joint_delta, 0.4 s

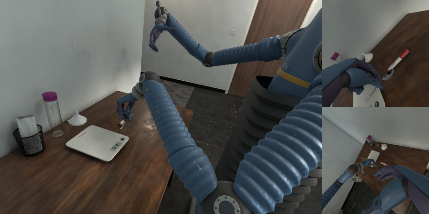R joints 62 32 -38 92 109 -96 70, 670 -83 439, -75 61 -25, 58 42 -70, 116, tips 15 -27 139, 23 111 142, 6 111 142, -11 112 137. L joints 35 39 -41 111 27 -83 46, 709 224 87, -1 0 -100, -100 -1 1, 3, tips 15 -36 144, 23 -53 142, 6 -53 142, -9 -35 59. Torso joints 411. Camera 387 824 521, 24 -85 -46, -94 -33 12

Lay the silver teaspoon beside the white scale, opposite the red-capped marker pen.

L488572540460568573442497t500494500i500503499m500504498r500500500
